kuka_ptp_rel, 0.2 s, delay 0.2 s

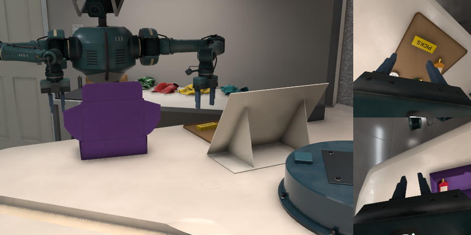R joints 100 61 -101 126 93 -85 66, 360 -224 143, 0 1 -100, 1 100 1, 30. L joints 95 80 -98 112 90 -87 61, 389 386 130, 0 -1 -100, -48 88 -1, 78. Torso joints 433. Base. Camera 2005 -180 542, -93 25 -27, 26 96 -1

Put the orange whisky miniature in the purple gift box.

L: PTP_REL {A1 -0.94, A2 4.29, A3 1.15, A4 -4.59, A5 -0.05, A6 -0.24, A7 -5.09}
